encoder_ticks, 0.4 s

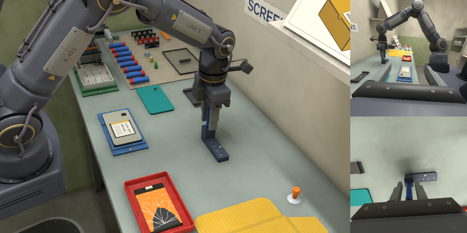R joints 4 34 -5 89 -21 56 16, 508 -291 62, 0 1 -100, -21 -98 -1, 33. L joints 20 37 2 110 53 89 -148, 371 100 164, -20 -98 0, -98 20 0, 94. Torso joints 498. Base. Camera -14 -908 640, 46 68 -58, 83 -55 1
2093,2431,1996,3064,1813,2684,2228,33,2279,2473,2068,3296,2650,3056,369,94,498,0,0,2048

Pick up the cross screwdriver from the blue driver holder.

2093,2430,1996,3065,1813,2684,2229,0,2279,2473,2068,3296,2650,3056,369,94,498,0,0,2048
